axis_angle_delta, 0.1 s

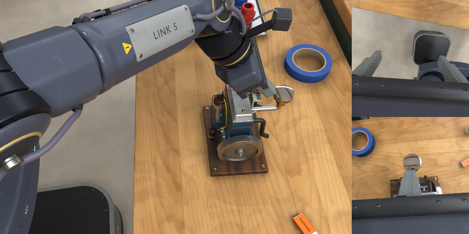R 662 27 167, 57 -6 -82, -9 -100 0, 0. L 367 313 347, 0 0 -100, 0 -100 0, 110. Camera 462 -334 652, 4 56 -83, 99 -14 -4

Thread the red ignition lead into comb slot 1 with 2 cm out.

right position: -0.3 0.0 0.2; rotation: 0.10 0.99 0.00 1.8
left position: 0.0 0.0 0.0; rotation: 0.63 -0.77 0.05 0.1
